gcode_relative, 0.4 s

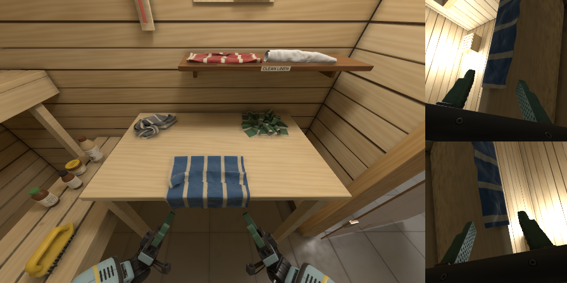R 397 -129 712, 55 54 64, -77 2 64, 65. L 400 157 713, 54 -54 65, 77 0 -64, 63. Base. Head 0 42. Camera 214 0 1263, 74 0 -67, 0 -100 0

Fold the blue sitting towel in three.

T1 G91 G1 X25.5 Y8.6 Z12.2 A-0.2 B-0.1 C0.0 S62.7
T2 G91 G1 X29.2 Y-10.5 Z12.3 A0.5 B0.4 C-0.5 S62.9
